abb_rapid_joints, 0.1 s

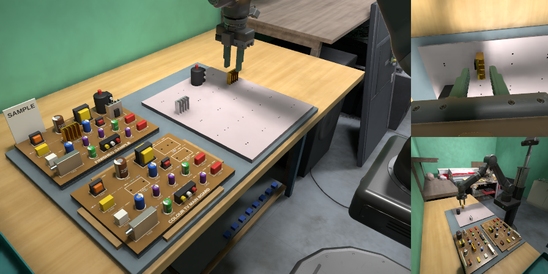R joints 5 54 66 0 60 86, 655 -121 846, -1 0 -100, -100 1 1, 34. Torso joints 417. Camera 112 680 1291, 50 -62 -60, -77 -64 1
MoveAbsJ [5.3,53.6,66.3,0.0,60.3,85.5], vmax, fine, tool0;
g_MoveTo 33.9;
Set_torso [416.9];

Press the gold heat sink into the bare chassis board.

MoveAbsJ [5.3,54.3,66.6,0.0,59.3,85.6], vmax, fine, tool0;
